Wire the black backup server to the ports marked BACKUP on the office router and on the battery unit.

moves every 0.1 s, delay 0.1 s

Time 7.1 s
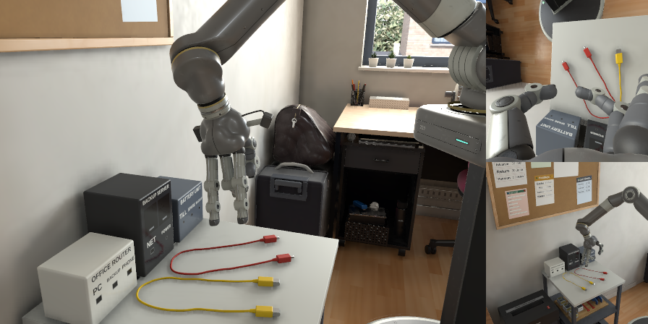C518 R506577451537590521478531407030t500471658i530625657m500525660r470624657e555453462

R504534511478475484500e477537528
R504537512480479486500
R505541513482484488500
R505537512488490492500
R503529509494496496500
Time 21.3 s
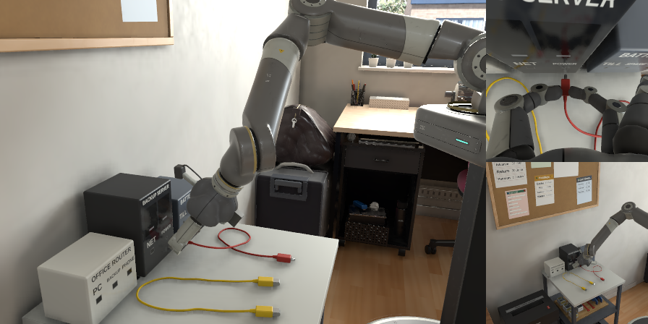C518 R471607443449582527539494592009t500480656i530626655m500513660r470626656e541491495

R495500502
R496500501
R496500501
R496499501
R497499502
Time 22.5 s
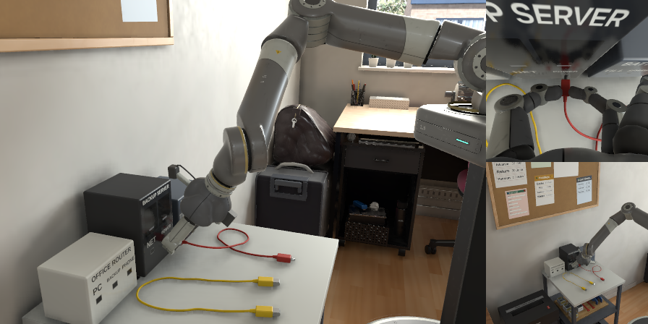C518 R469607444449582527540494592009t500480656i530626655m500513660r470626656e541492495

R504500500500500500500e501501504
R504499499500498500500
R503497500500497500500
R500497500
hold
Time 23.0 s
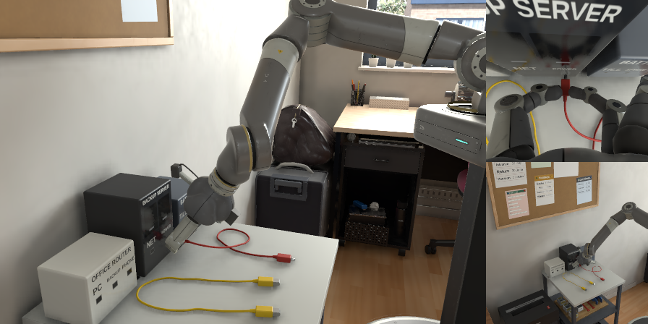C518 R470606444448582526537494593009t500480656i530626655m500513660r470626656e541491497

R497500500
R496500501
R496500502
R497500502
R497500502
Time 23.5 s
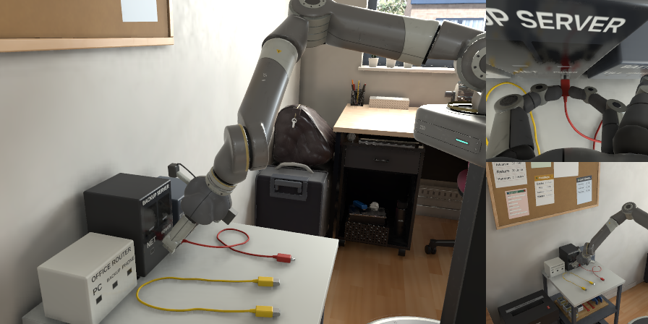C518 R468606444449582526537494593010t500480656i530626655m500512660r470626656e541492497

R498500502500500500500
R498500502
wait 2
R497500502500501500500
R495501503
R495501503500502500500
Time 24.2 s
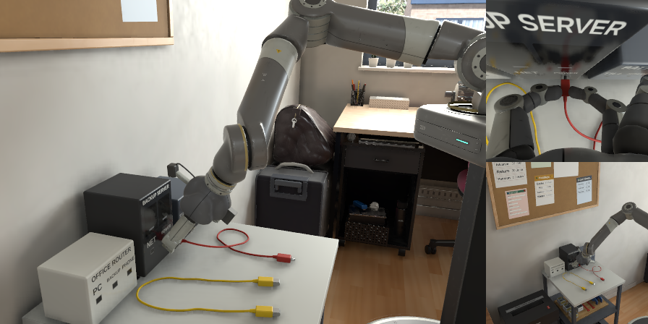C518 R468606444449582526537494593010t500480656i530626655m500512660r470626656e541492497

R495501503
R494501503
R494501504500501500500
R494501504
R493501504
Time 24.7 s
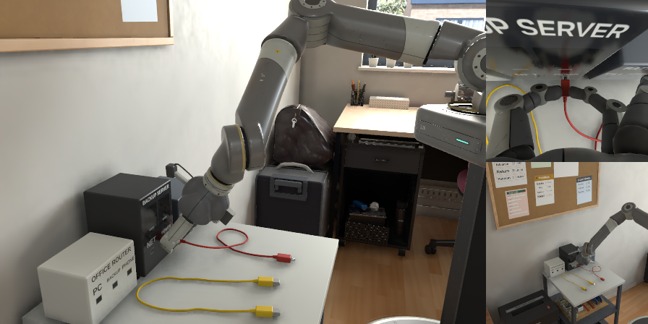C518 R468606444449582526539494592010t500480656i530626655m500512659r470626656e541492496

hold
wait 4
R496501504t500505498m500490495
R499500503t500501500m500499500
Rt500499500m500501500
Rt500497500m500502500
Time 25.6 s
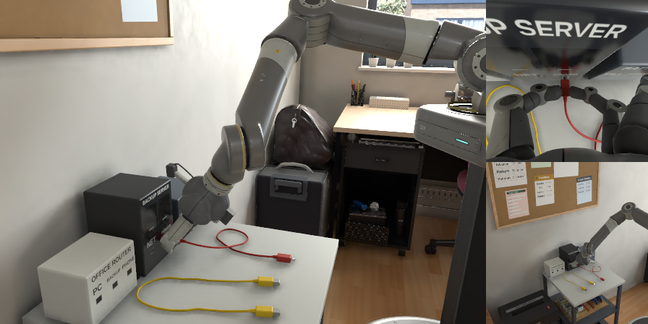C518 R468606444449582526539494592011t500479656i530626655m500514660r470626656e541492496

Rt500496500m500502500
R501501499
R506502497501500500500
R512503495502501499500t500501500m500504499e498501495
R515504495502501499500t500502500
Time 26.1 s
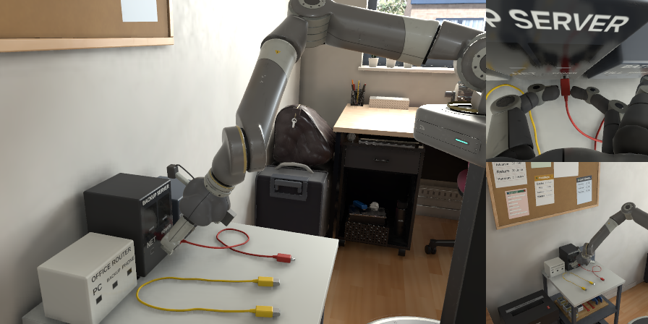C518 R470607444450582528540493592018t500475656i530626655m500517660r470626656e541492495

R514504496502501499500m500503500
R508503498t500501501i500499501r500499501
R502501499t500501502m500501501
Rt500500502
Ri500499501
Rm500501500
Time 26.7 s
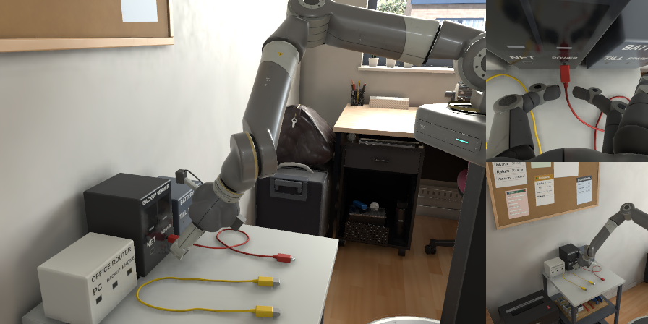C518 R473608442451582530540491591019t500477658i530625656m500520660r470625656e540492493

hold
Rt500504500m500496500
Rt500505500m500495500
Rt500505500m500495500
Rt500504500m500495500
Rt500503500
Rt500499500m500499500
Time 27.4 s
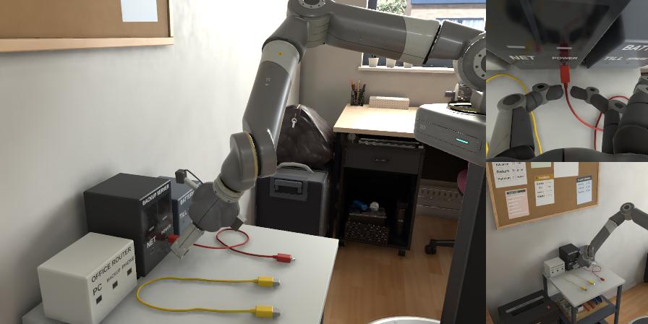C518 R473608442451582530540491591010t500482658i530625657m500515660r470625656e540492493

Rt500505497i500498502m500491495r500497502
Rt500502500i500499500m500499500r500499500
Rt500505497i500498501m500492496r500499501
R497500502t500501501i500502498m500503502r500502498
R494500503i500503497m500504502
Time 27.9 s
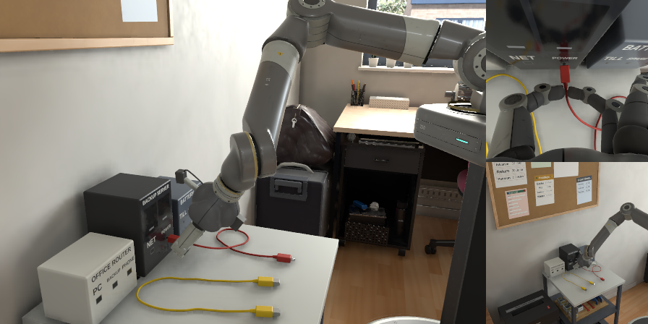C518 R473608442451582530540491591002t500485657i530621660m500510659r470624657e540492493

R492499503i500503497m500505503
R492499503i500505496m500503502r500504496
R491499504t500499502m500501500r500505496
R490499505i500505496m500499499
R489498506t500498503i500504496
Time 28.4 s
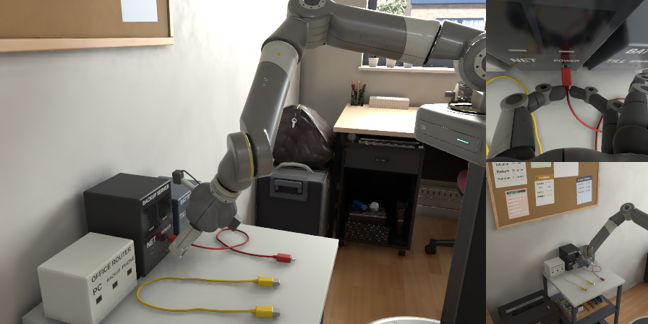C518 R472609442451582529540491591004t500487656i530622660m500514661r470622660e540492493

R488497507i500502498r500501499
Rt500497504
Rt500496504
hold
R490497508t500496504
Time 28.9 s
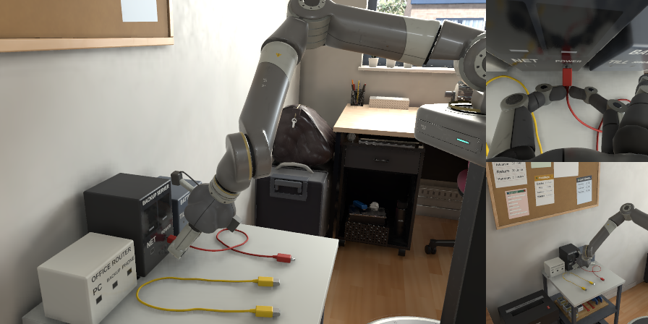C518 R472609442451582529539491592003t500487656i530625657m500513660r470625657e540493493

R492497507
R494497506t500496505e501501503
R497497505e501501503
R498497504t500496504
hold
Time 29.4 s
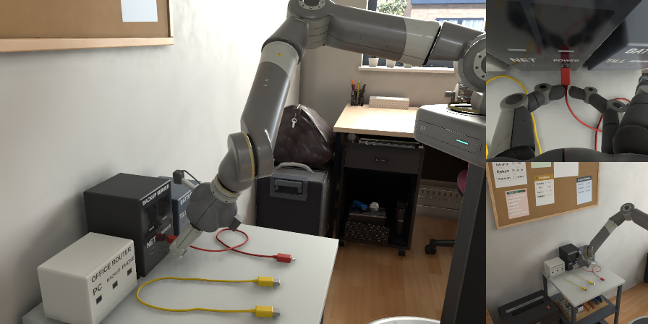C518 R472608443451582530540491591006t500484659i530625657m500513660r470625657e540492493

R496499502
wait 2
Rt500498501
Rt500499501
hold
R493499504t500499500
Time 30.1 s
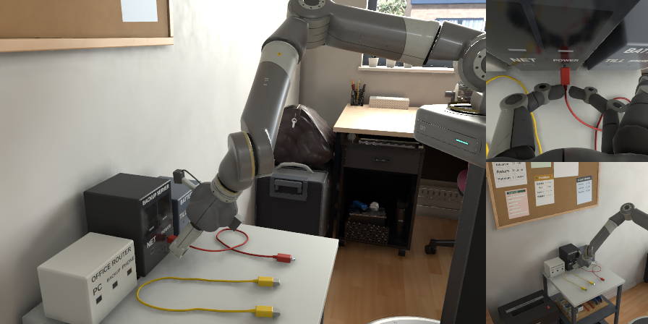C518 R472608442451582530540491591006t500484659i530625657m500513660r470625657e540492493

R490499506
R488499506t500499500
R488498507
R487497508t500499502
R487497508
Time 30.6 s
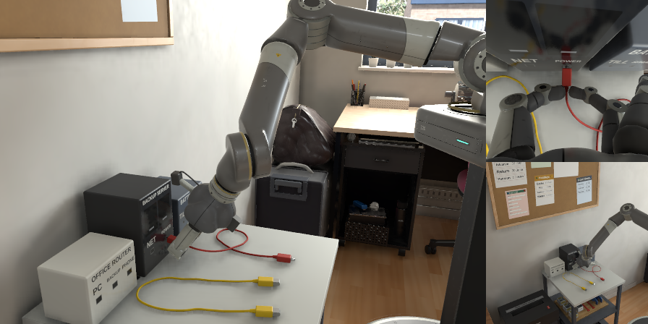C518 R472609442451583529539491592005t500485657i530625657m500513660r470625657e540493493

R487496509t500498503
hold
Rt500498504
R488496509
R492496508t500497504
R495496507t500497504
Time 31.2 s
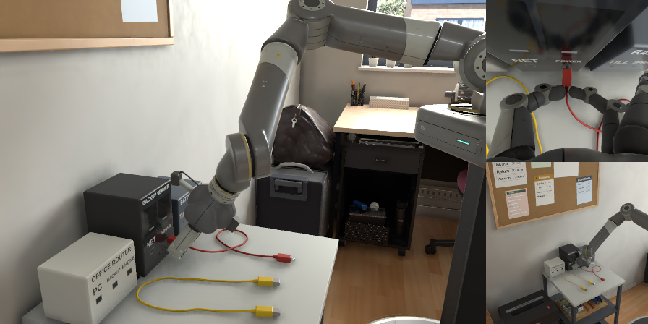C518 R472609442451582529539491592005t500485657i530625657m500513660r470625657e540493493

R497497505
R498497504t500498503
hold
R497499503t500499502
Rt500500501
hold
R497499502
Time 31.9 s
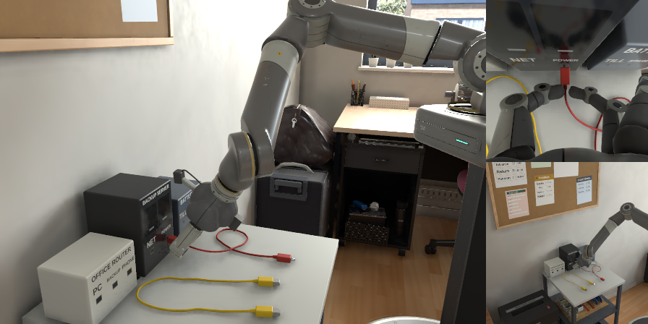C518 R472609442451582530540491591006t500484660i530625657m500513660r470625657e540492493

Rt500501500
hold
R499497501t500501499e500502502
R500495499
hold
hold
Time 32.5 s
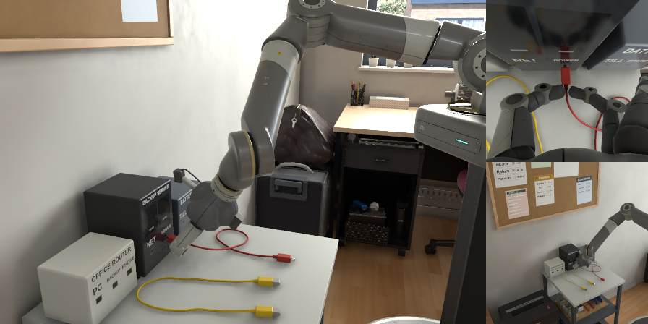C518 R472607442451582530540491591005t500485659i530625657m500513660r470625657e540492493

R500500501t500500499
hold
hold
hold
R497500501
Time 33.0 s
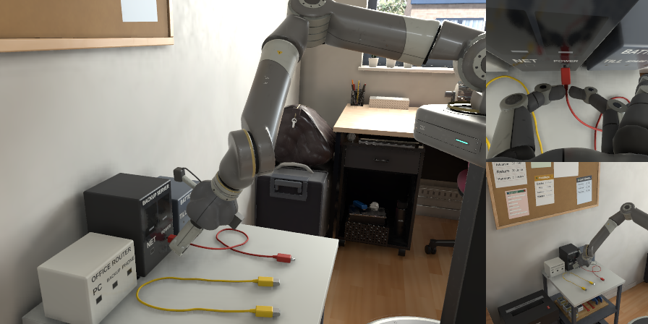C518 R472607442451582530540491591005t500485658i530625657m500513660r470625657e540492493

R495499502499500500500
R494499503
R493499504
R492499504
R491499505t500498502
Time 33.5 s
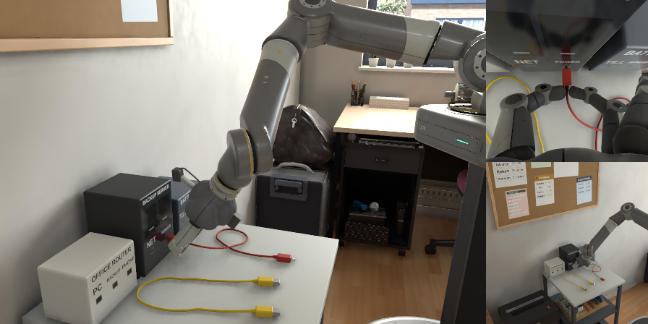C518 R472607441451582529540492591004t500486656i530625657m500513660r470625657e540492493

R491499506t500498503
R491499507t500498502m500499499
R490499508t500502500i500496504m500493497r500497503
R490499508t500505498i500493506m500488494r500493506
R489499508t500508497i500493506m500485491r500493506
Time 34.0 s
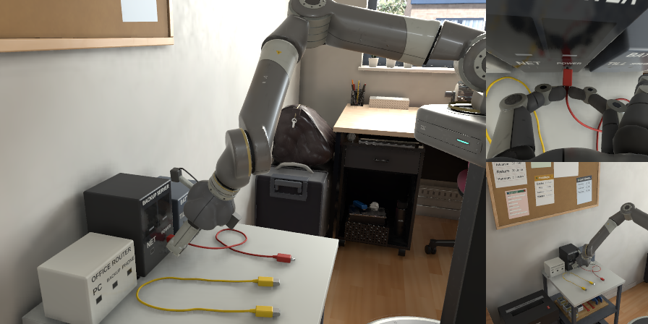C518 R471607441451582528539492592002t500486655i530623658m500511659r470624658e540492493

Rt500507498i500492506m500486493r500492506
Rt500506498i500492506m500488493r500492506
Rt500505499i500492506m500489494r500492506
Rt500504499i500492505m500491495r500492505
Rt500503500i500492505m500493496r500492505
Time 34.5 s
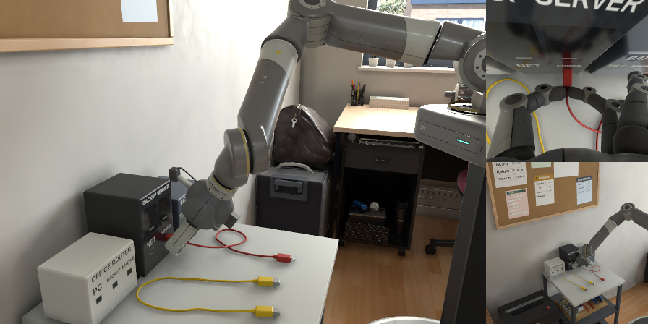C518 R470607442451582528539492592001t500486655i530611668m500511659r470612668e540492493

Ri500492505m500494497r500493504
Rt500502501i500492505r500492504
Rr500493504
Rm500495498r500494503
Ri500499500r500495502
